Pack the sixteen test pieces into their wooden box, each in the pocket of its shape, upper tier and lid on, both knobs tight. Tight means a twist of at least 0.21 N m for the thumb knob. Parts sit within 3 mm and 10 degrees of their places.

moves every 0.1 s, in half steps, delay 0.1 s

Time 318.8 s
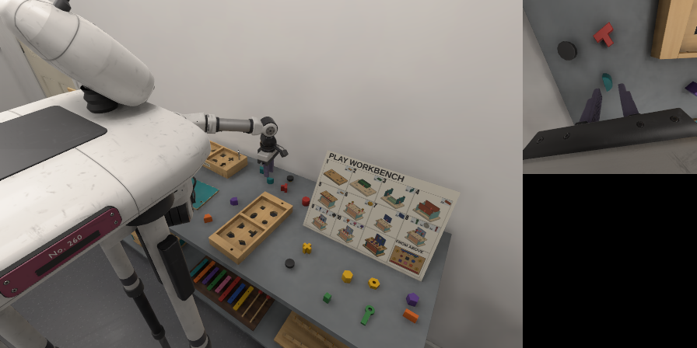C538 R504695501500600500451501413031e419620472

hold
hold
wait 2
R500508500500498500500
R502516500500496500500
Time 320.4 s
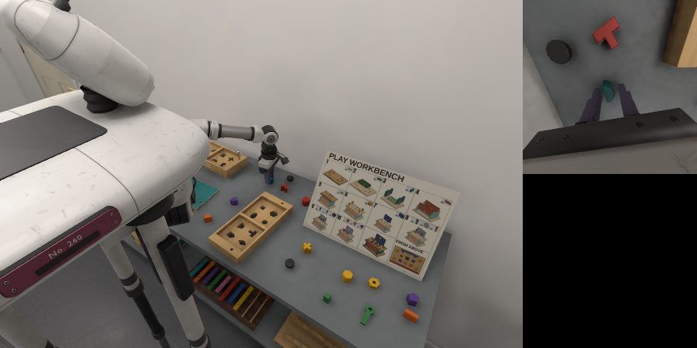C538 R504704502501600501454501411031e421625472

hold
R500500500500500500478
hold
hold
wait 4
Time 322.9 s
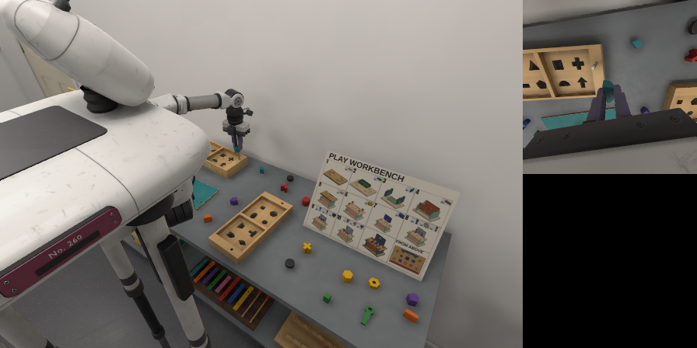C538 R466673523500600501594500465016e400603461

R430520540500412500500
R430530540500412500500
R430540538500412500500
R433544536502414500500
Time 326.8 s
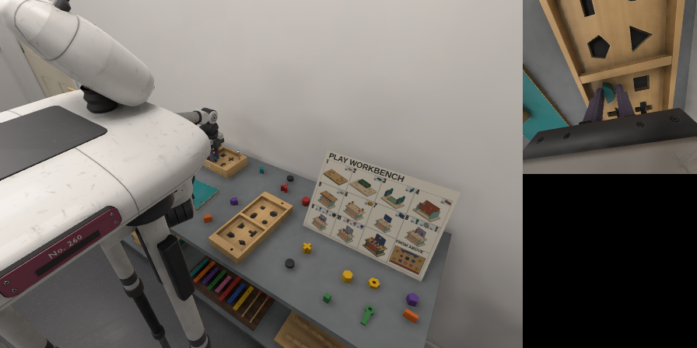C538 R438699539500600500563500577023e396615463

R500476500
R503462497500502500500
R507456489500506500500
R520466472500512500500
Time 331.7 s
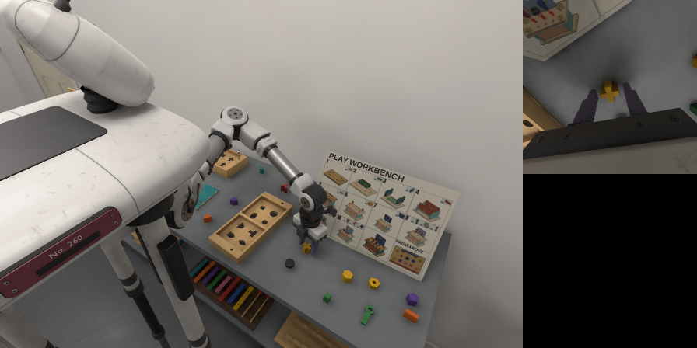C538 R535704406501600500562500422046e474613464

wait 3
R500500500502500500477
hold
R500500500500500500500
hold
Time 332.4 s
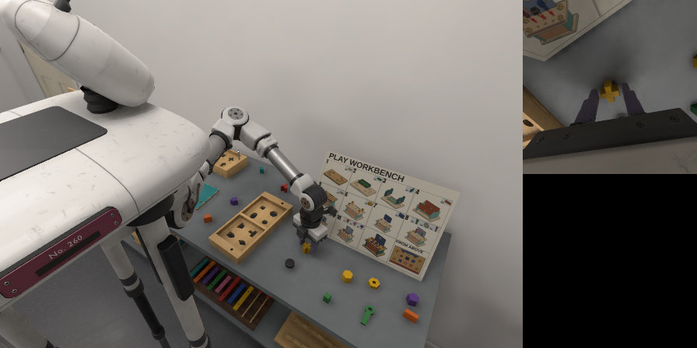C538 R535704406500600501562501422034e474613464

hold
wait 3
R500490500
R500476500
R500448502500498500500
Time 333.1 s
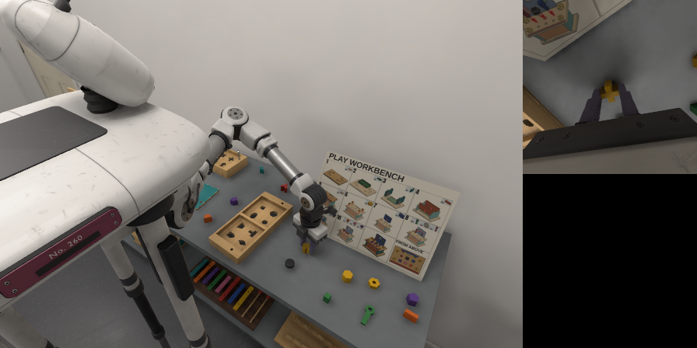C538 R535703406500600501562500422031e474613464

R496422509500496500500
R485406527500490500500e449454507
R474404545500482500500e426460514
R460416568500474502500e407490524
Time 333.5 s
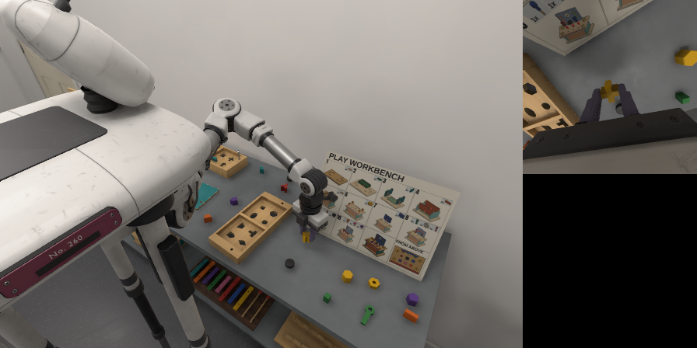C538 R534688409501600501565500424031e467605465

R451436587500468502500e393500524
R446460598500464500500e388498517
R441480601500462500500
R441494601500460502500
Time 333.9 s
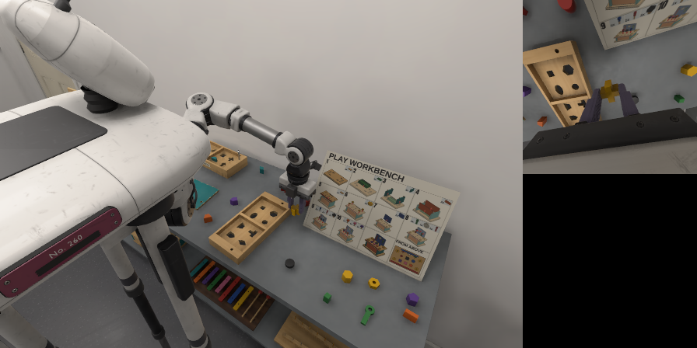C538 R524674426501600501581500441031e445602469

R441500601500462502500
R444502599500462500500
R444500599500462500500
R441500601502462500500
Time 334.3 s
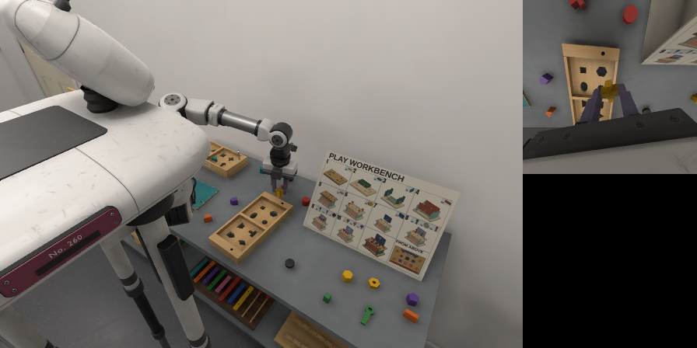C538 R510673451501600500595499470031e419602468

R441500601502462500500
R444500599500462500500
R444500599500462500500
R441500601501462502500e458510487
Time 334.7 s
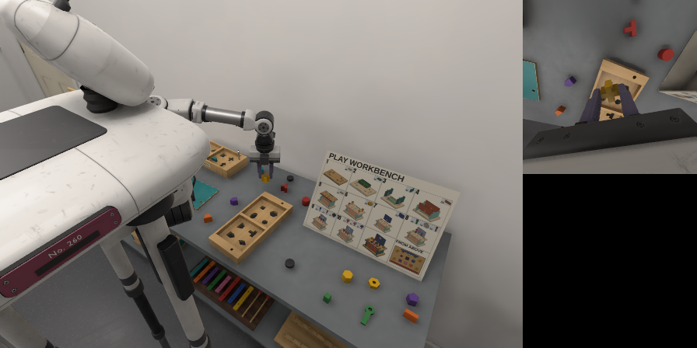C538 R499673470501600500600499495031e408603465

R441500601501462502500e466510489
R441502601500462500500
R443500601500462500500
R443500601502462500500
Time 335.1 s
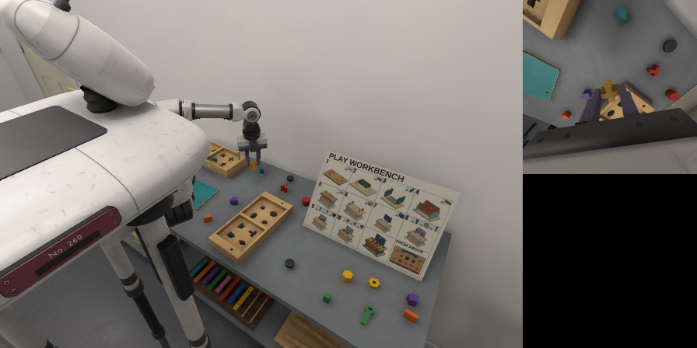C538 R484673495500600500596500527031e400605462

R444500599502462500500
R442500599502462500500
R441500601502462500500
R443500601501462502500
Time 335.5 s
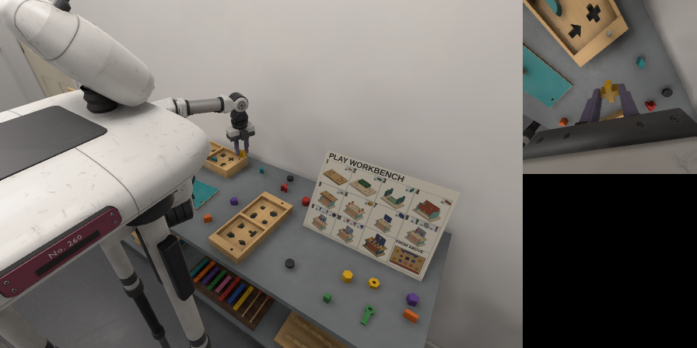C538 R472673517500600500584500554031e399607462

R447502596501464502500
R452516583502470500500
R462532567502476500500
R476548545502484500500
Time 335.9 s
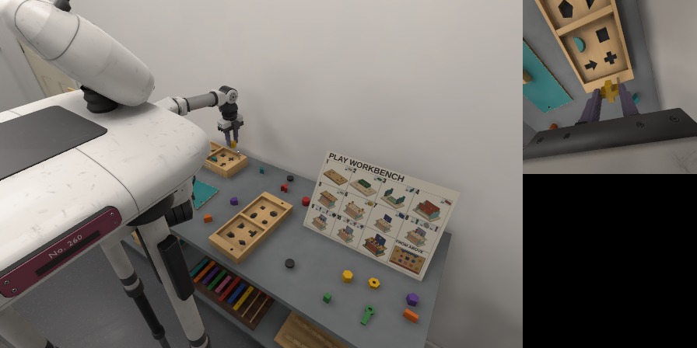C538 R461674534500600500570500571031e403610465

R489558526502490500500
R496556509
R500542502
R500526498
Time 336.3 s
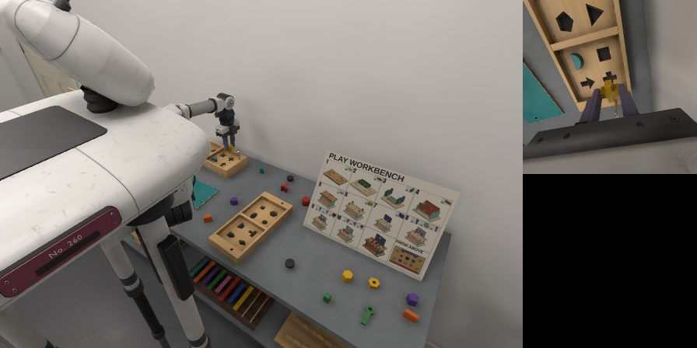C538 R458685541500600500563500577031e405617467

R502514499
hold
hold
hold
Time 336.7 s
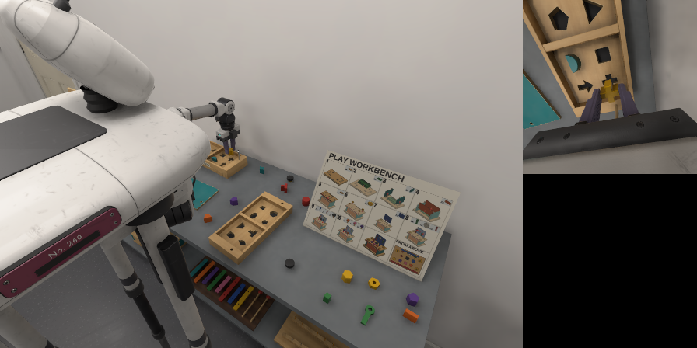C538 R458689541500600500563500577031e405619467

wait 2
R500504500
R500512502
R500522502
R500526500
R500528500
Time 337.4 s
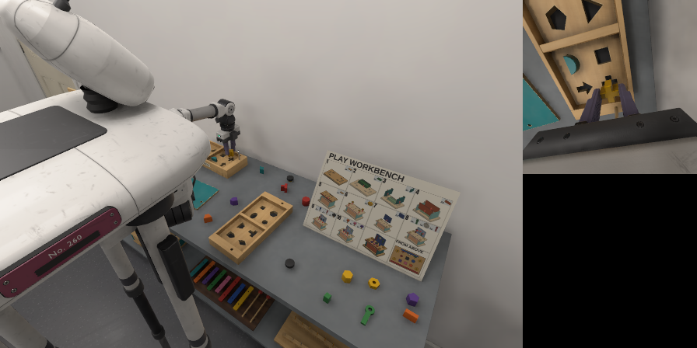C538 R458691541500600500563500577031e406620468

R500530500
R500526500
R500518500
R500510500
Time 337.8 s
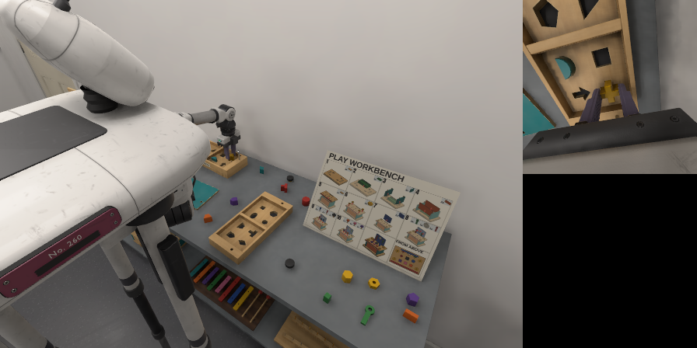C538 R458698541500600500563500577031e406623468

R500506500
hold
hold
R500500500498500500514
